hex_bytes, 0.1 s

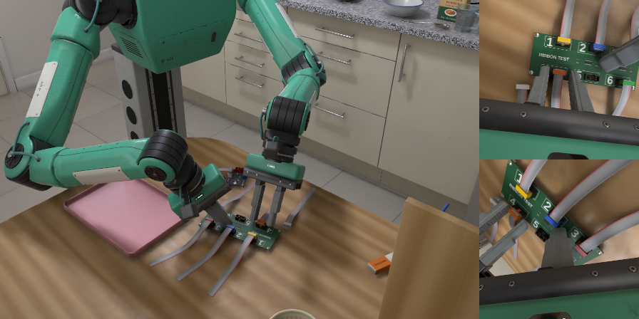R -41 633 720, 48 86 15, -81 51 -28, 0. L 36 626 719, -24 86 -45, -88 0 47, 27. Camera 1502, -1 56 83, 100 2 0

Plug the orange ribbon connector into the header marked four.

800800800800800800FF983F8037B98057DC801C16
